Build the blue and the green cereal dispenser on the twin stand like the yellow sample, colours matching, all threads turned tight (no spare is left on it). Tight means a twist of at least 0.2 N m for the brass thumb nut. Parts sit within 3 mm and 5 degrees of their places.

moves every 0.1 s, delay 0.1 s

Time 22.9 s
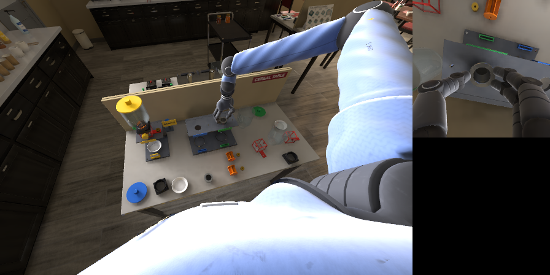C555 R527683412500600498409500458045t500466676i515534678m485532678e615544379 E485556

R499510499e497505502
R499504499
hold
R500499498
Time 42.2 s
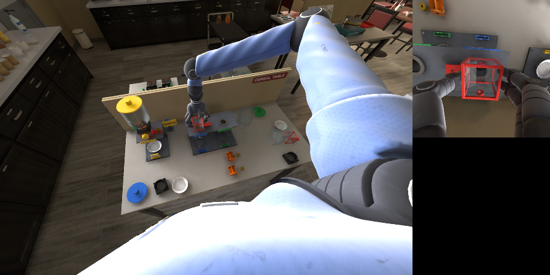C555 R485679400499600500404499473064t500456676i515543678m485543678e583550391 E485556

R500506499
R499507499
R499507499
R499504499
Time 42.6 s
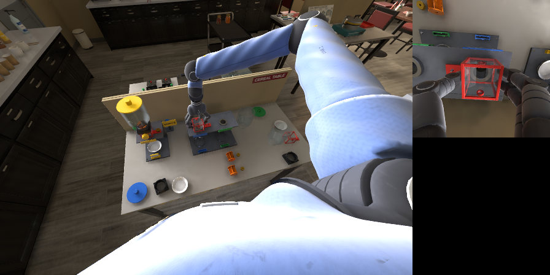C555 R485682400499600500404499473064t500456676i515543678m485543678e583552391 E485556

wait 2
Rt500517497i500487498m500486498
R499499499t500506500i500495500m500495500
Rt500499500i500501500m500501500
R499497499t500498500i500502500m500502500
R499489499t500497500i500503500m500503500
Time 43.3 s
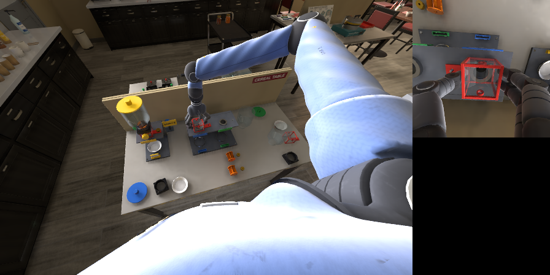C555 R485682400499600500404499473066t500455676i515544678m485543678e583553391 E485556

R499479499t500496500i500504500m500504500e503488499
R500471498t500488500i500512500m500512500e504481499
R504468498t500485500i500514500m500515500
R515473500499499500500t500489500m500512500
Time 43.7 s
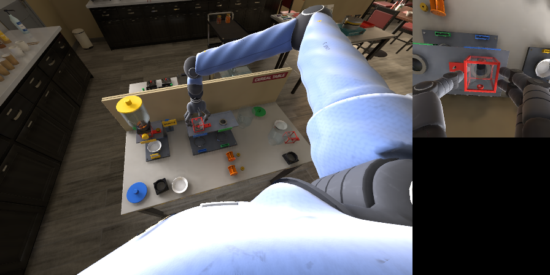C555 R485675400499600500404499473083t500446676i515552678m485552678e585547390 E485556

R529482500499497500500i500506500
R542484501500495500500
R550486501500493499500e547488483
R553488500500491499500e549489480
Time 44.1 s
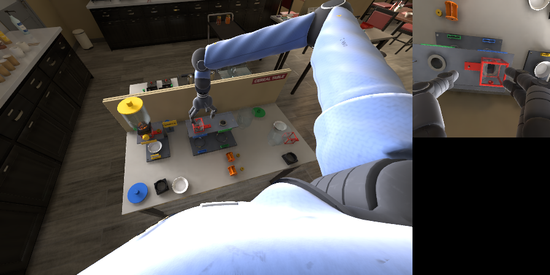C555 R499667401499600500405499468099t500439676i515560678m485560678e602543385 E485556

R553488500500491499500e549493478
R553488501500490499500e547494477
R553492500499490499500e547497475
R554494500500490499500e548500472
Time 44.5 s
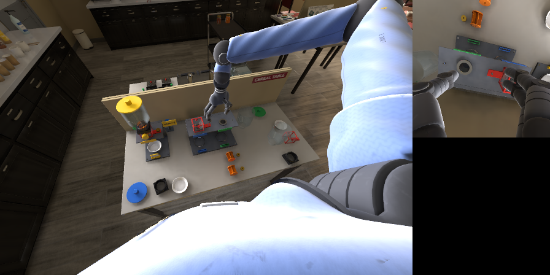C555 R519662401499600500410499456099t500439676i515560678m485560678e617538378 E485556

R554495500500489499500e545501471
R554496500500489500500e543501469
R554497500500489500500e543502467
R555500499500488499500e540504467
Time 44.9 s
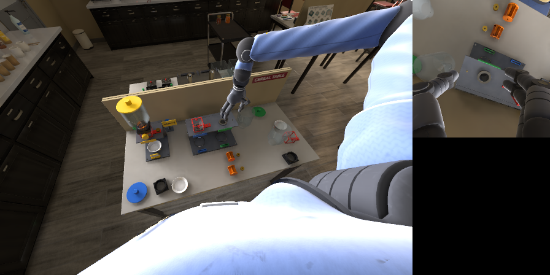C555 R545660402499600500419499441099t500439676i515560678m485560678e642538361 E485556

R554502499500488499500
R554504499500488499500
R554504500500488499500
R554505500501488499500e529508467
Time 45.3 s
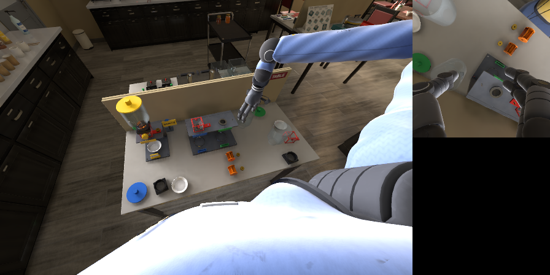C555 R565661402499600499430499429099t500439676i515560678m485560678e653540350 E485556

R554506500501488499500e527507467
R554506500501487499500e527509466
R553507500500488499500e524511468
R554507500500488499500e523510468
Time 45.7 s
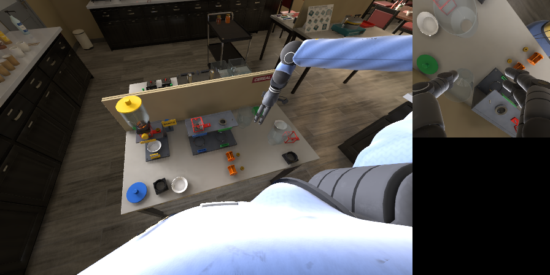C555 R589664403499600500444499417099t500439676i515560678m485560678e666544335 E485556

R553507500501488499500e520512469
R554506501501488499500e518509470
R553508500500488499500e516509473
R553508501500488500500e513509476
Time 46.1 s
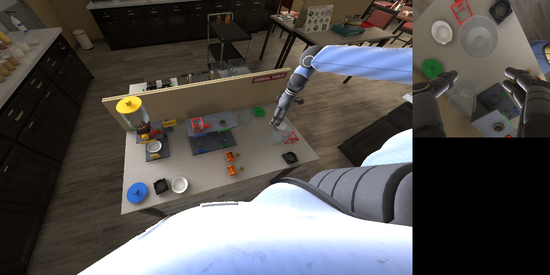C555 R612668403499600500460499408099t500438676i515560678m485560678e674548322 E485556

R553511501501488499500
R551516501501489499500
R548519501501490499500
R540519501501491499500
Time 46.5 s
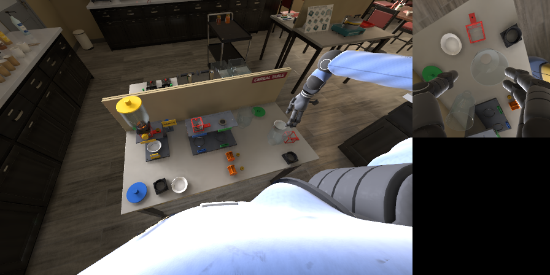C555 R635674404499600499477499403099t500438676i515560678m485560678e679552312 E485556

R531518500501492499500
R523517500501494499500
R520517499501495499500
R517518499501496499500
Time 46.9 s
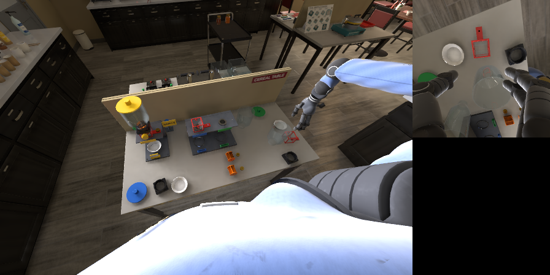C555 R649682405499600500489500401099t500438676i515560678m485560678e680554310 E485556

R516521499500495500500
R516527499500494500500
R515534500501494499500
R512541500501494499500
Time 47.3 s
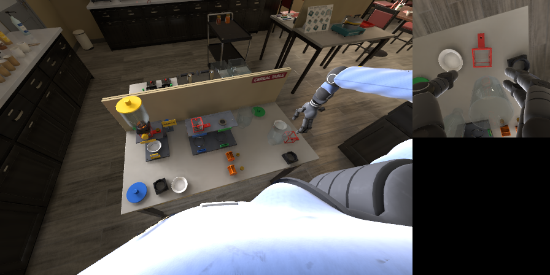C555 R658695405499600499498499400099t500438676i515560678m485560678e679556313 E485556

R508542499501494500500
R504534499501495500500
R502523499
R499510499501499500500e496508506
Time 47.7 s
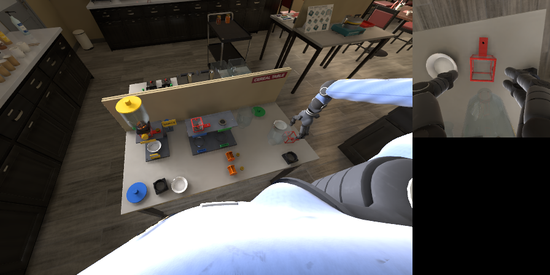C555 R661710405500600499505499400099t500438676i515560678m485560678e676558319 E485556

R499502498
R499498497501500500500
R499498499
R499500499t500506500i500496500m500496500
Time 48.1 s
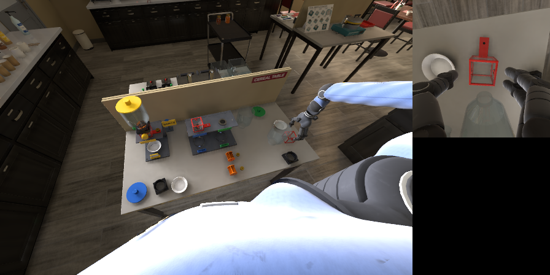C555 R661713405500600500506500400099t500438676i515560678m485560678e676559319 E485556

R498508498t500514500i500488500m500488500
R497516497i500488500m500488500e494511510
R497522496t500508500i500488500m500488500e493513511
R498524496t500510500i500488500m500488500
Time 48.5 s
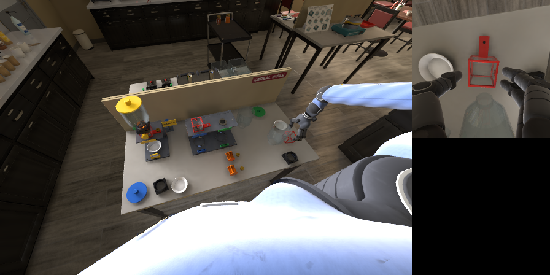C555 R661717405500600500506500400080t500449676i515551678m485552678e675561321 E485556

R498520498t500511500i500488500m500488500
R498515498t500501500i500499500m500499500
R499507498t500508499i500495499m500495499
R499503498t500517497i500488498m500489498
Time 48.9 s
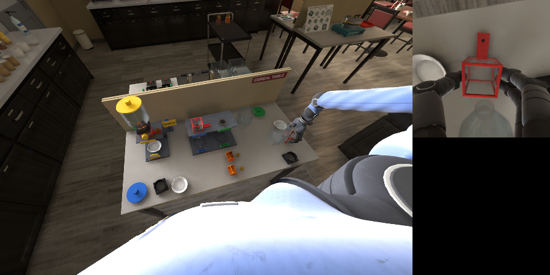C555 R660726404500600500506500400066t500455677i515543678m485543678e672565324 E485556

Rt500521495i500485497m500485497
hold
Rt500523495i500482497m500482497
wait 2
R499489498
R499476498
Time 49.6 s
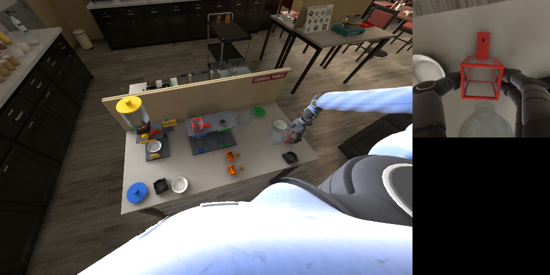C555 R660727404500600500506500400064t500456676i515543678m485543678e672565324 E485556

R499460499
R498449499
R496443499500499500500
R494442499
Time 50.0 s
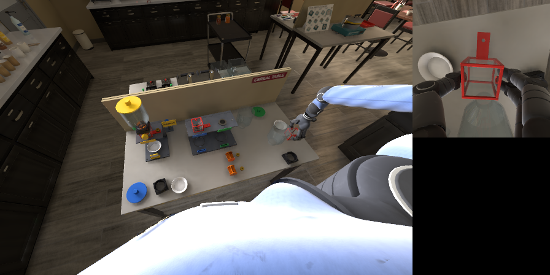C555 R660713404500600501506501400064t500456676i515543678m485543678e677561316 E485556

R492442499499499500500
R489442500499498500500
R484444500
R479447500499498500500
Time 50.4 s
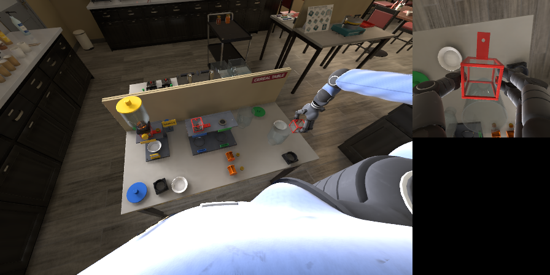C555 R657689404500600501509501400064t500456676i515543678m485543678e681557307 E485556

R474455500499498500500
R469466501499498500500
R463477501
R457485501499498500500
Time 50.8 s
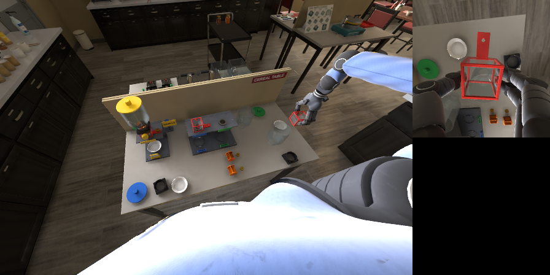C555 R647671405500600501511501401064t500456676i515543678m485543678e682555306 E485556

R450492501
R445497502500498500500
R443500501500498500500
R442500501499497500500
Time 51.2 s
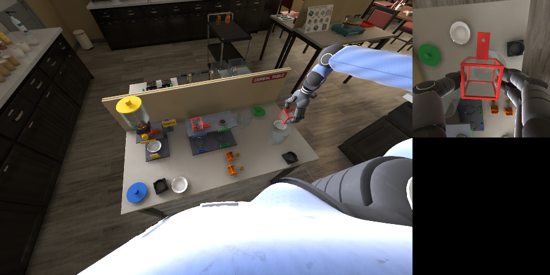C555 R627668406500600501514501401064t500456676i515543678m485543678e678555314 E485556

R442499501
R442499501500498501500
R442499501500498501500
R443499502500497500500
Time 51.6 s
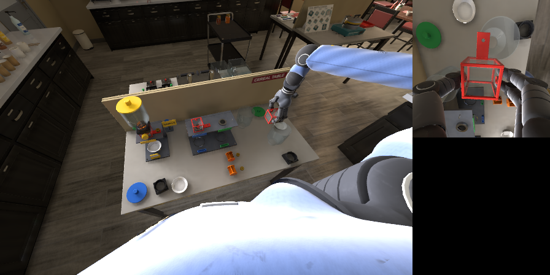C555 R603668406500600500517500401064t500456676i515543678m485543678e671556328 E485556

R443499502500497500500
R443499502
R442499502500498501500
R442500503500498501500
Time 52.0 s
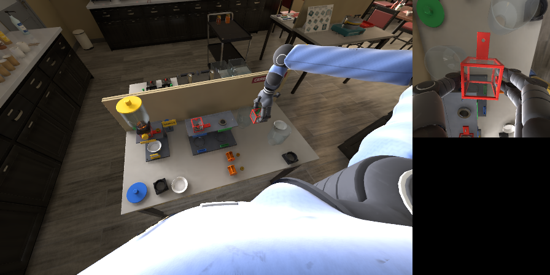C555 R576669408500600500520500402064t500456676i515543678m485543678e657558347 E485556

R443500503500498500500
R443501503500498500500
R443502503500498501500
R443503503500498501500
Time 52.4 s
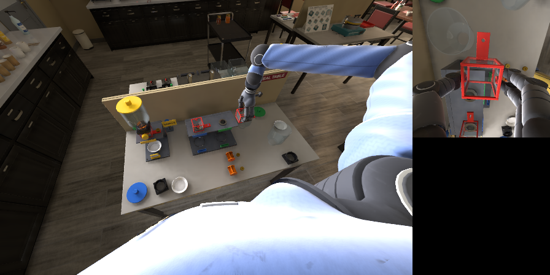C555 R552670410500600500523500403064t500456676i515543678m485543678e641561362 E485556

R446505502501498500500
R451508502
R464510501e464464525
R478510500500499501500
